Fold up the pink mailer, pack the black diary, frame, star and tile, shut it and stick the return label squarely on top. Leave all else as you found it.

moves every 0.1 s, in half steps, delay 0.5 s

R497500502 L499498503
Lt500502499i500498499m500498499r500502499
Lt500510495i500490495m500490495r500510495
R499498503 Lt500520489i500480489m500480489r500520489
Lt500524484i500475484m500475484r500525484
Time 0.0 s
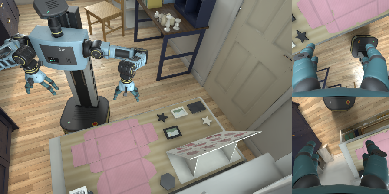C550 R380687408500600500600500498112t519434631i519566631m481566631r481434631e314665428 L489704417500600500400500502112t519566631i519434631m481434631r481566631e506681484

Lt500519486i500479485m500479485r500521485
Lt500511491
L497498502
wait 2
Rt500498499i500503499m500503499r500497499
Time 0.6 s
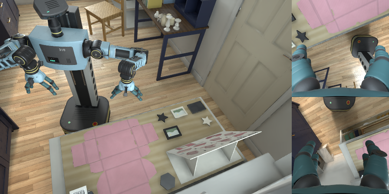C550 R380687408500600500600500498112t519434631i519566631m481566631r481434631e314665428 L489704417500600500400500502112t519587619i519414620m481414620r481586620e506681484

Rt500490495i500511495m500511495r500489495
Rt500480489i500520489m500520489r500480489
Rt500475484i500525484m500525484r500475484
Rt500480486i500520485m500520485r500480485
hold
hold
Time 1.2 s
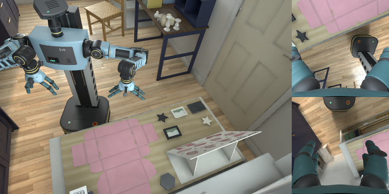C550 R380687408500600500600500498112t519434631i519566631m481566631r481434631e314665428 L489704417500600500400500502112t519595613i519406613m481406613r481594613e506681484

hold
hold
R497494502 L499494503
R497482502e500484500 L499482503e500482500
R497466502e500466500 L498466504e500466500
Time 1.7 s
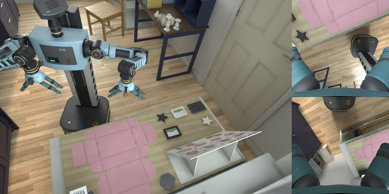C550 R380687408500600500600500498112t519406614i519592615m481592615r481408615e314665428 L489704417500600500400500502112t519595613i519406613m481406613r481594613e506681484

R499448503e503450501 L498448504e500448500
R498440504e506444501 L497438502e500436500
R499444503e504450500 L498442501e500440500
R498444501e503450501 L498444501e500442500
R498448501e502450499 L499448503e500448500
R497448502e500448500 L498446504e500446500
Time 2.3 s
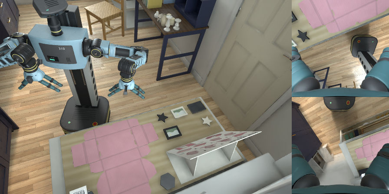C550 R380683408500600500600500498112t519405613i519594613m481594613r481406613e314662428 L489700417500600500400500502112t519595613i519406613m481406613r481594613e506679484

R498448504e500448500 L498446504e500446500
R498452504e500450500 L498450504e500448500
R498462504e499456498 L497460502e500460500
R497478502 Le500478500
L498490501
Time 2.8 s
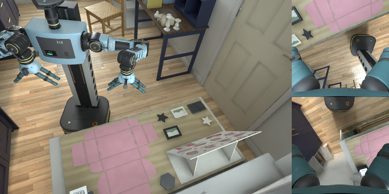C550 R380672408500600500600500498112t519405613i519594613m481594613r481406613e314651428 L489689417500600500400500502112t519595613i519406613m481406613r481594613e506666484

hold
hold
hold
hold
B502502503
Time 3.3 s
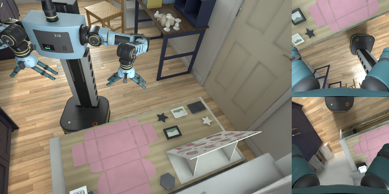C550 R380663408500600500600500498112t519405613i519594613m481594613r481406613e314641428 L489679417500600500400500502112t519595613i519406613m481406613r481594613e506657483

L498498504 B510507512
B520515524
B530524536
B538531545
B544536553
B546539557
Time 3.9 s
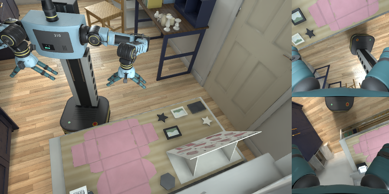C550 R380662408500600500600500498112t519405613i519594613m481594613r481406613e314640427 L489679417500600500400500502112t519595613i519406613m481406613r481594613e506657484

B547540559
R498496508 B546538557
B543535552
B537530545
B529523535
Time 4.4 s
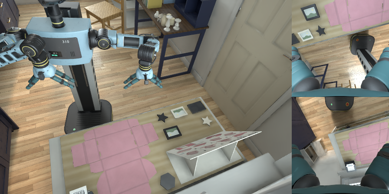C550 R409663391500600500599500512112t519405613i519594613m481594613r481406613e341640402 L515679416500600501401500488112t519595613i519406613m481406613r481594613e523657485

B519515524
B509507511
hold
hold
hold
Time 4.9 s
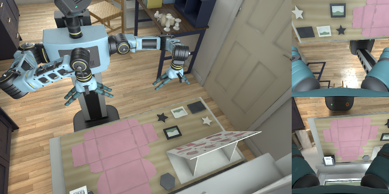C550 R454663377499600500595501532112t519405613i519594613m481594613r481406613e384640373 L552680423499600500405500468112t519595613i519406613m481406613r481594613e545658491

hold
hold
hold
hold
hold
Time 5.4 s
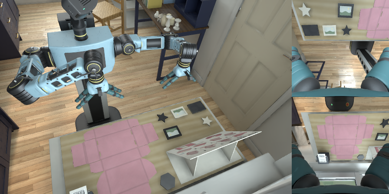C550 R462662376500600500593500536112t519405613i519594613m481594613r481406613e393640368 L559679426500600500407500464112t519595613i519406613m481406613r481594613e550658493

hold
hold
R505532497500480500500t500504503i500496503m500496503r500504503e496502498 L498496501t500496503i500504503m500504503r500496503
R513568494500456500500t500514509i500487508m500487508r500513508e491504496 L497494502t500486509i500513509m500513509r500487509
R520608487500430500500t500513508e488506496 L497492502t500487508
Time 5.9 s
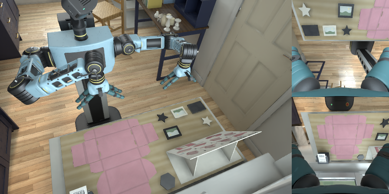C550 R463662375500600500593500536112t519405613i519594613m481594613r481406613e394640368 L559679425500600500407500464112t519595613i519406613m481406613r481594613e550657493

R525634484499412498500t500512507i500489506m500489506r500511506e498524494 Lt500487508i500513508m500513508r500487508
R530650481499402498500t500511507i500489507m500489507r500511507e507550493 Lt500488508i500511507m500511507r500489507
R532658480501398497500t500512508i500488508m500488508r500512508e516566495 Lt500488508i500510506m500510506r500490506
R533660481501396497500t500512507i500488508m500488508r500512508e523574499 Lt500488507i500513508m500513508r500487508
R530660481499396498500t500512505i500487506m500487506r500513506e528580506 Lt500488504i500513506m500513506r500487506
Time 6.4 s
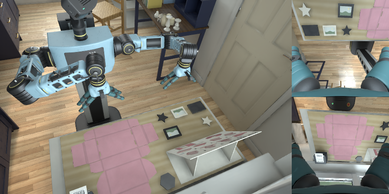C550 R464667375499600500589501546112t519410616i519591616m481591616r481409616e393641368 L559679425500600500407500464112t519590616i519409616m481409616r481591616e550657493

R531658482499396498500t500512503i500487504m500487504r500513504e531582511 Lt500488502i500512504m500512504r500488504
R530654483499400498500t500511501i500488502m500488502r500512502 Lt500488501i500511502m500511502r500489502
R526630486498416497500t500506501i500488501m500488501r500512501 Lt500487500i500514501m500514501r500486501
R520598490498436497500t500504500i500495500m500495500r500505500 Lt500488500i500513500m500513500r500487500
R510556494498462497500t500503500i500496500m500496500r500504500 Lt500488500i500512500m500512500r500488500
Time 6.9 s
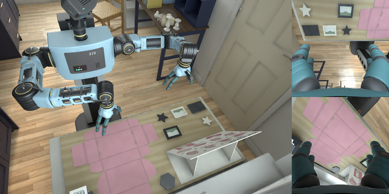C550 R470696371499600500545500589112t519427627i519575626m481575626r481425626e395650367 L559679425500600500407500464112t519572628i519424626m481424626r481575626e550656493

Rt500504500i500496501m500496501r500504501 Lt500488500i500512500m500512500r500488500
Rt500512501i500482502m500482502r500518502 Lt500488500i500512500m500512500r500488500
Rt500503501i500495501m500495501r500505501 Lt500488500i500512500m500512500r500488500
Rt500509501i500485501m500485501r500515501 Lt500488500i500512500m500512500r500488500
Rt500494499i500508498m500508498r500492498 Lt500488500i500512500m500512500r500488500
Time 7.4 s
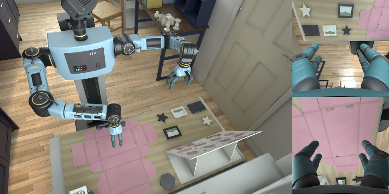C550 R477729367499600501471499596097t519443631i519556631m481556631r481444631e401666370 L559679425500600500407500464090t519551631i519445631m481445631r481555631e550656493

Lt500488500i500512500m500512500r500488500
Lt500495500i500512500m500512500r500488500
R495498503 Lt500495500i500511500m500511500r500489500
Lt500492498i500512497m500512497r500488497
Lt500498500i500504500m500504500r500496500
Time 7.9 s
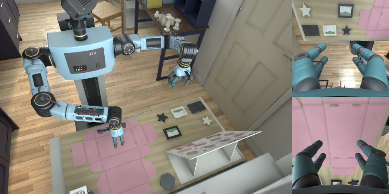C550 R478733366500600500464500593079t519451632i519546633m481546633r481454633e402667371 L559678425500600500407500464056t519533631i519462631m481462631r481538631e550656493

Lt500492498i500512497m500512497r500488497
Lt500503501i500499501m500499501r500501501
Li500498501m500498501r500502501
hold
R498514501
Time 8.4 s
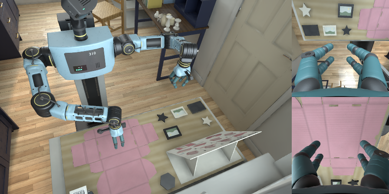C550 R478733367500600500464500593091t519446631i519553631m481553631r481447631e402667371 L559679425500600500407500464030t519523631i519476631m481476631r481524631e550656493

R498540501
R499576498
R499606498
R498610501
R498590501
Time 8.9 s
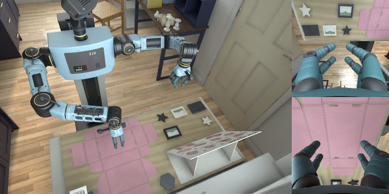C550 R478733367500600500464500593091t519446631i519554631m481554631r481446631e402667371 L559678425500600500407500464024t519521631i519480631m481480631r481520631e550656493

R496556512e509522514
R492528531499498498500
R489510550
R487510558500500500500t500501500
R486508561500504500500t500502500
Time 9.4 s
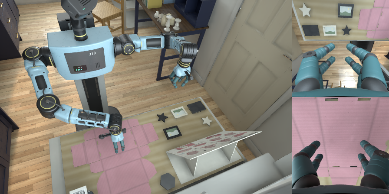C550 R478749366499600501464499593092t519446631i519554631m481554631r481446631e404675374 L559679425500600500407500464026t519521631i519479631m481479631r481521631e550656493

R486508561499510498500i500504500
R485508559499514498500i500505500m500501500r500502501
R486508552499520498500i500506500
R485508547500526500500t500502501m500501500
R486510542500532500500i500507500
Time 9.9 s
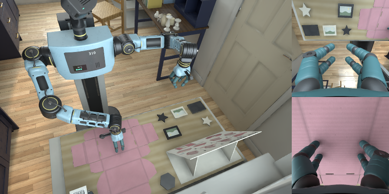C550 R477755372500600500463500593090t519444631i519551631m481553631r481445631e404678375 L559678425500600500407500464026t519521631i519479631m481479631r481521631e550656493

R486510535500538500500r500502500e496506500
R486510530499544498500t500501500i500508499
R486510523499550498500i500508499
R487510517499556498500i500508499
R489510512500562500500i500508499
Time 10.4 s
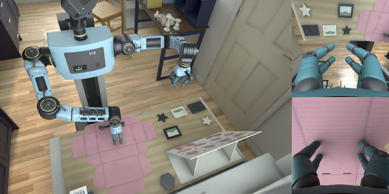C550 R474755383500600500474500597089t519446631i519551631m481554631r481445631e401679374 L559678425500600500407500464026t519521631i519479631m481479631r481521631e550656493

R491510508500568500500i500507499m500499500
R490510504500574500500
R490508499499578498500
R487508494500582500500
R489508490502584499500i500499500m500497501e489514502
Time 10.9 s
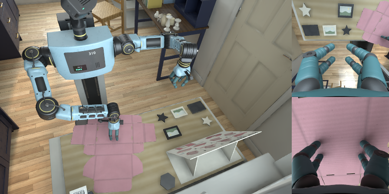C550 R472755389500600500501500600090t518447631i519553631m481555631r481447631e400680374 L559678425500600500407500464026t519521631i519479631m481479631r481521631e550656493

R491508489502586499500i500498500m500496501r500500501e489512502
R491508489502586499500i500496501
R489508490502588499500i500496501
R488508489502588499500t501501501i500496501m500496502
R488508489502588499500i500496501
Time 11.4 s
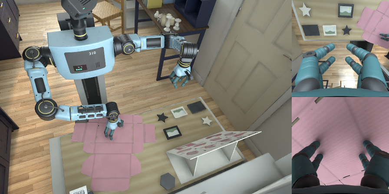C550 R471755389500600499555501583098t518446631i519560630m481556630r481446631e398683374 L559679426500600500407500464026t519521631i519479631m481479631r481521631e550656494

R486508490502586499500i500495500m500496501
R486510490502584499500i500497501m500496501
R486510492502582499500t500505500i500493501m500492501r500507501
R486510492500580500500t500509501i500489502m500487501r500513501e486514504
R484510494500576500500t500510501i500486502m500485501r500515501
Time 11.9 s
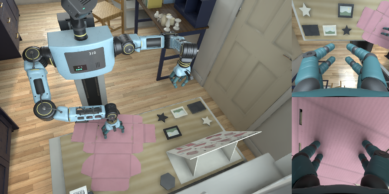C550 R470755387500600499594500534095t518446631i519557631m481555631r481446631e395686374 L559678426500600500407500464026t519521631i519479631m481479631r481521631e550656493

R482510495500572500500t500506501i500489501m500489501r500510501 L497500499
R480512494500568500500t500501500i500495500m500497500r500503500
R478512495500564500500t500498500i500499500m500502500r500497500
R475512497500560500500t500496500i500503500m500505500r500493500
R473512498500556500500i500504500m500505500r500491500
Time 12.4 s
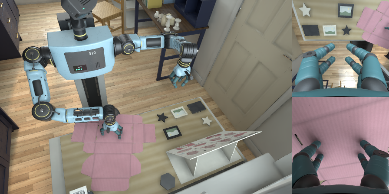C550 R468755385500600500597500474087t519449631i519552632m481552632r481449632e392689375 L559678425500600500407500464026t519521631i519479631m481479631r481521631e550656493

R470512498500550500500t500497500i500504500m500504500r500490500
R467512497500546500500t500498499i500503499m500503499r500489500
R467512497499542498500t500498499i500503500m500502500
R468512494499538498500m500502500r500489500e471508499
R468512494499534498500
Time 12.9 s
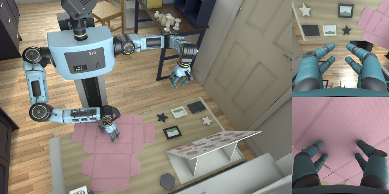C550 R465755383500600500576500435077t519452632i519546632m481546632r481460632e388692376 L559679425500600500407500464026t519521631i519479631m481479631r481521631e550656493

R471506495499526498500t500498499i500503499m500503499r500486499
R480496498t500498500r500485499
R488478500m500502499r500485498
R496452500r500491499
R485428498500490500500t500512500i500488500m500488500r500511500
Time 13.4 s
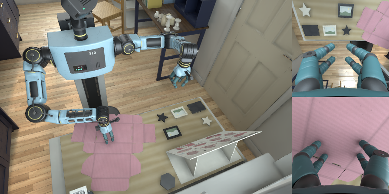C550 R460755382499600500549500413087t519448631i519551632m481551632r481459632e383694376 L559679425500600500407500464026t519521631i519479631m481479631r481521631e550656493

R462408493500468500500i500487500m500487500
R439400489500450500500t500511500i500487501m500487501r500514501
R418402483500438500500t500512500i500488500m500488500r500512500
R401418482499434503500t500512500i500488500m500488500r500512500e413446482
R387436482499434503500t500512500i500488500m500488500r500512500e396446493
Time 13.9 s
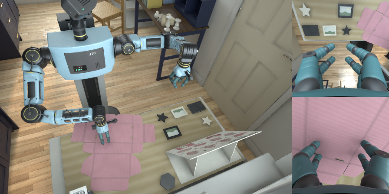C550 R456752381500600500537500407092t519446631i519554631m481554631r481442630e379693375 L559679425500600500407500464026t519521631i519479631m481479631r481521631e550656493

R379452482499434503500t500505500i500495500m500495500r500512500
R372462482501434502500t500504500i500495500m500495500r500505500
R382472482502442503500i500496500m500496500r500505500
R403480486502454503500t500503499i500496499m500496499
R435488491501468502500t500508498i500488497m500488497r500512497
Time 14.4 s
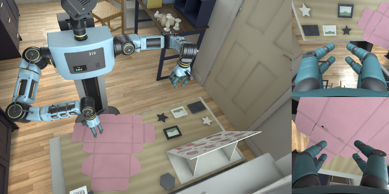C550 R445734379501600500562499422061t519462631i519539631m481539631r481457631e367684370 L559679425500600500407500464026t519521631i519479631m481479631r481521631e550656493

R465494496t500503499i500496499m500496499r500504499
Rt500499500i500501500m500501500r500501500
Rt500496501
Ri500504501m500504501
hold
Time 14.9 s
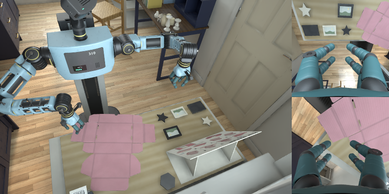C550 R419724375501600499592499461041t519471631i519529631m481529631r481469631e342674374 L559678425500600500407500464026t519521631i519479631m481479631r481521631e550656493

L496500500t500506500i500494500m500494500r500506500
L485512495t500518500i500482500m500482500r500518500
L476522489t500528500i500471500m500471500r500529500
L476520489t500533500i500465500m500465500r500535500
hold
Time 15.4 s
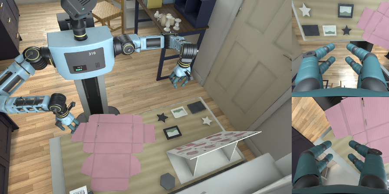C550 R414723374501600500595499468039t519472631i519527631m481527631r481473631e338673376 L559679425500600500407500464026t519521631i519479631m481479631r481521631e550656493

hold
Li500494499m500494499r500506499
hold
hold
hold
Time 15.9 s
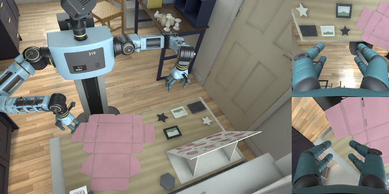C550 R414723374500600500595500468040t519472631i519528631m481528631r481473631e338673376 L556682423500600501407500464086t519552632i519450632m481450632r481550632e550656493

hold
L498498504
hold
hold
L497498502
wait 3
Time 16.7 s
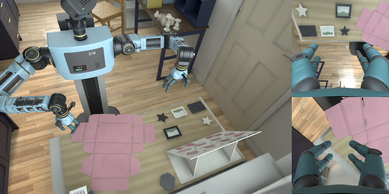C550 R414723374500600500595500468040t519472631i519528631m481528631r481473631e338673376 L556682423500600500407500464104t519560631i519440631m481440631r481560631e550656493

R500500500500498500500
R509502499498496497500
R525506494494490487500
R545512488489480476500e503520505
R564514481484472463500e499532513
R584512475474462452500e499542517
R601504469465454444500e498550523
R611492462450446437500e497560533
R614474459434442433500e492566543
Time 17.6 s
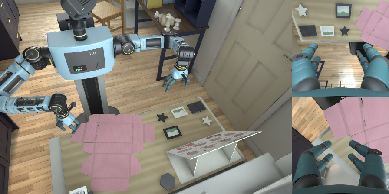C550 R416724373503600499595497470040t519472631i519528631m481528631r481473631e338673376 L556682423500600500407500464104t519560631i519440631m481440631r481560631e550656493

R607456456417440432500e487570554
R592438458399440434500e484572565
R570422465381444440500e481572578
R543410478363448449500e477570590
R514404491348458459500e474564604
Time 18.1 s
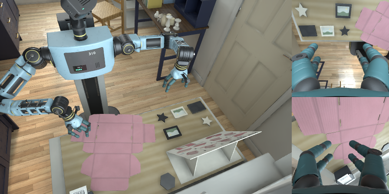C550 R436725367538592486593462502040t519472631i519528631m481528631r481472631e339682379 L556682423500600500407500464104t519560631i519440631m481440631r481560631e550656493

R483404504336468467500e472558613
R454408510334480473500
R430424516339486482500
R416454528348488492500
R406496546358486505500e486520604
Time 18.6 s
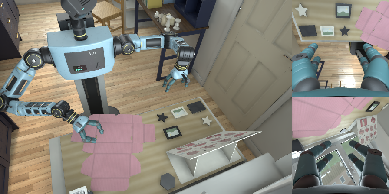C550 R456711358583543463554456572040t519472631i519528631m481528631r481472631e336697392 L556682423500600500407500464104t519560631i519440631m481440631r481560631e550656493

R403542564370480519500e489512602
R397584580383472532500e488504597
R390618589398466541500e488494589
R379638593415460549500e485486581
R371644596433456552500e486480571
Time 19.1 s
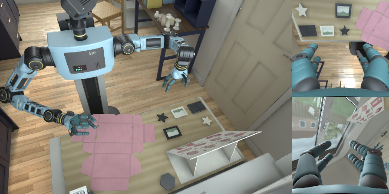C550 R448692360593481468537549579040t519472631i519528631m481528631r481472631e329705414 L556682423500600500407500464104t519560631i519440631m481440631r481560631e550656493

R364638596451454553500e485476562
R362622592466454550500e488474552
R367602585477456546500e489476542
R380580576487462539500e490478533
R400558563493468530500e492482524
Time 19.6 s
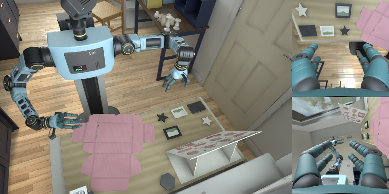C550 R425709376599490505509598517040t519472631i519528631m481528631r481472631e325705435 L556682423500600500407500464104t519560631i519440631m481440631r481560631e550656493

R426538547498476523500e494486516
R454522529500484514500
R476510515
hold
R497500502
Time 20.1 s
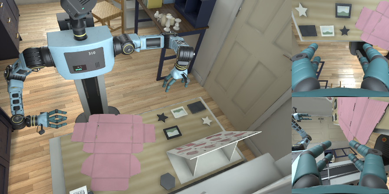C550 R399733394592525530477597489040t519472631i519528631m481528631r481472631e323699447 L556682423500600500407500464104t519560631i519440631m481440631r481560631e550656493

hold
hold
hold
hold
hold
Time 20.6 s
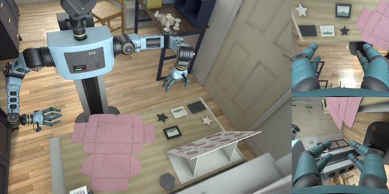C550 R387740402583537541467593484040t519472631i519528631m481528631r481472631e322697450 L556682423500600500407500464104t519560631i519440631m481440631r481560631e550656493

R500502500
hold
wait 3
L499502498499504498500
L502508492498510497500
L505516485495520492500
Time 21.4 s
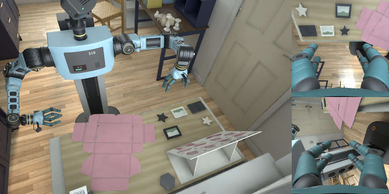C550 R387740401583537541466593484040t519472631i519528631m481528631r481472631e322697449 L556682423500600500407500464104t519560631i519440631m481440631r481560631e550656493

L508526476493530485500
L511536465493542481500
L513544456491556475500
Re499500498 L514550448491568470500e501508497
L513556442489582464500e503516493
L510558434492596458500e505514497
L503562430495612451500e500510500
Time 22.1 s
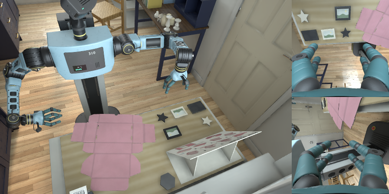C550 R387740401583537541466593484040t519472631i519528631m481528631r481472631e322697449 L557684421504600498404503473104t519560631i519440631m481440631r481560631e550656493

L489562424496626446500e502506499
L474564422499638439500e501502502
L453562423501648431500e501500502
L429560429502658425500e498496504
L399558438502666418500e500496507
